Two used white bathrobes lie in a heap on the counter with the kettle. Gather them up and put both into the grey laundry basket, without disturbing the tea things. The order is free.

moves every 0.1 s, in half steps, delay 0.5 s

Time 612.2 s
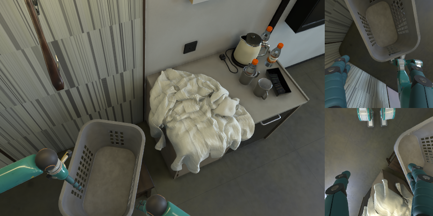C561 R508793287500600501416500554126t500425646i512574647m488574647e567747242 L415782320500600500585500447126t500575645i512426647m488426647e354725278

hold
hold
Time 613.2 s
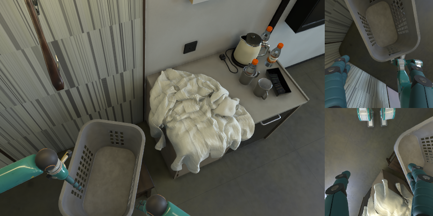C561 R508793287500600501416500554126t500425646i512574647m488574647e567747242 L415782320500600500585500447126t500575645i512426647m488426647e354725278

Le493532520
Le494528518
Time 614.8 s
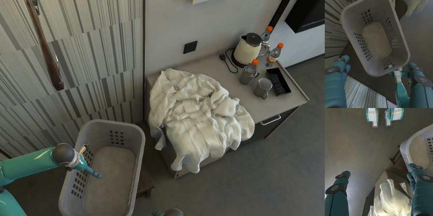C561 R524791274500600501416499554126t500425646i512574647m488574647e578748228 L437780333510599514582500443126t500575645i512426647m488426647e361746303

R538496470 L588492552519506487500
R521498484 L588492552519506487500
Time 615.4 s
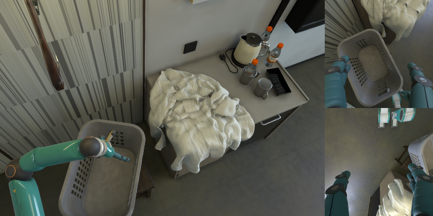C561 R542789259500600501416499554126t500425646i512574647m488574647e589747204 L466776351524591533580501439126t500575645i512426647m488426647e383753319

L588492554519504487500
L586494554519506487500
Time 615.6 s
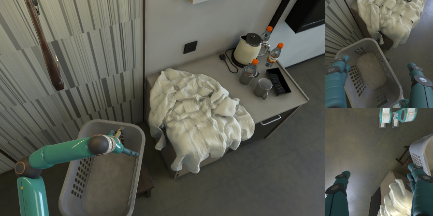C561 R544789257500600501416500554126t500425646i512574647m488574647e590748201 L476775357529588538578501438126t500575645i512426647m488426647e390754322

L586492554519506487500
L588490554519504487500
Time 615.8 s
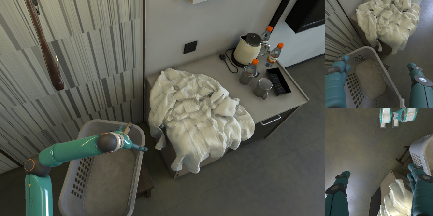C561 R544789257500600501416500554126t500425646i512574647m488574647e590748201 L485774363533584543577503437126t500575645i512426647m488426647e397756325

L588492554519504487500
L588492554519504487500
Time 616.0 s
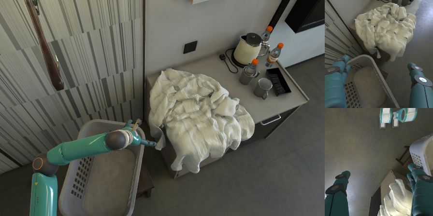C561 R544789257500600501416500554126t500425646i512574647m488574647e590747201 L497773370538578550576504435126t500575645i512426647m488426647e407757326

L587492556519504487500
L586492554519504487500
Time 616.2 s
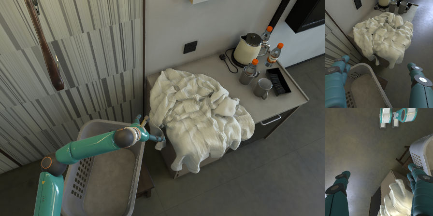C561 R544789258500600501416500554126t500425646i512574647m488574647e590747201 L504772374542574553575504434126t500575645i512426647m488426647e411757327

L583494551519504487500
L569494544516504490500
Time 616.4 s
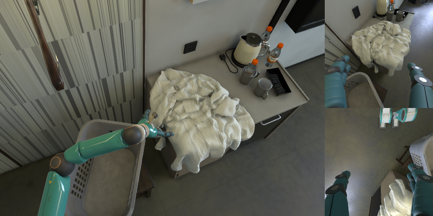C561 R544789258500600501416500554126t500425646i512574647m488574647e590747201 L514771380546568557574505433126t500575645i512426647m488426647e418758327

L550496535513502493500
L525498518
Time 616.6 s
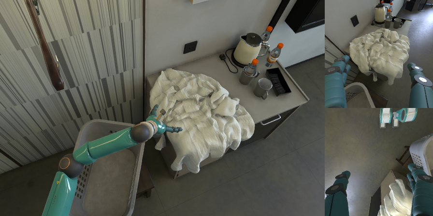C561 R544789258500600501416500554126t500425646i512574647m488574647e590747201 L524770386550562560574506433126t500575645i512426647m488426647e427759326

L506500507503500497500
hold
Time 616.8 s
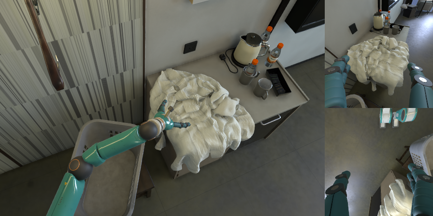C561 R544789258500600501416500554126t500425646i512574647m488574647e590747201 L533769392553556563573508432126t500575645i512426647m488426647e436760324

hold
L502502500
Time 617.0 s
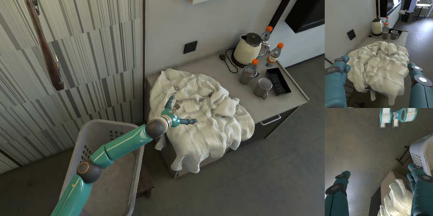C561 R544789258500600501416500554126t500425646i512574647m488574647e590747201 L540768396556551565572509431126t500575645i512426647m488426647e444759321

R500508502e501516506 L502510500e500506502
R500520502e505538511 L500522500498500500500e499516504
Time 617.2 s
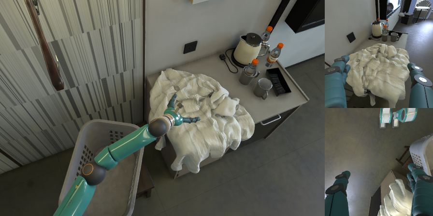C561 R544789258500600501416500554126t500425646i512574647m488574647e590747201 L542768397557549566572510431126t500575645i512426647m488426647e448759319

R500530500e505554513 L500534502e496528507
R500540500498500500500e506562515 L500540502e494538510
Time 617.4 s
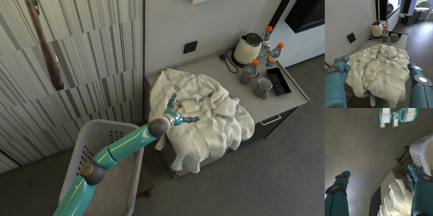C561 R544789258500600501416500554126t500425646i512574647m488574647e590747201 L542768398557548567572510431126t500575645i512426647m488426647e448759320

R500550500e508568515 L500550502e493546512
R500556502e507570513 L500554502e491548515
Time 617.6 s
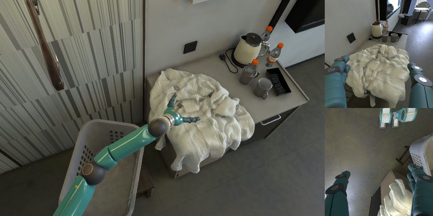C561 R544789258500600501416500554126t500425646i512574647m488574647e590747201 L542768398557548567572510431126t500575645i512426647m488426647e448759320

R500554502e507568513 L500556502e491550515
R500546500e507560513 L500546500e493548514
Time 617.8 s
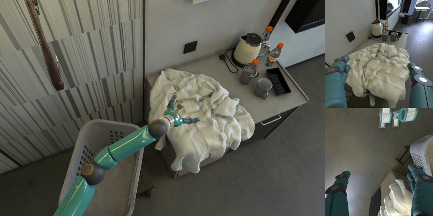C561 R544792258500600501416500554126t500425646i512574647m488574647e590751202 L542771398557549566572509431126t500575645i512426647m488426647e448761320

R500542500e507556511 L500542500e495546512
R500534500e504546509 L500534500e497536511
